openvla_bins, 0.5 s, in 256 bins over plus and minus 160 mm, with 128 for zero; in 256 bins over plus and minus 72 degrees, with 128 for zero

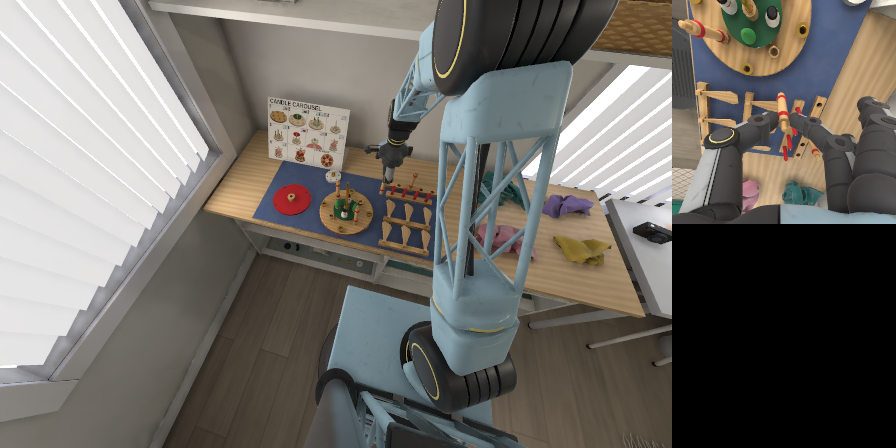R 202 -198 911, 1 45 89, 7 -89 45, 10, tips 0 -18 175, 30 103 173, 0 15 178, -30 97 176. Base. Camera 899, 0 -51 -86

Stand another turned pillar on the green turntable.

67 150 150 127 124 123 0 128 128 128 128 124 129 128 128 128 128 126 128 128 128 128
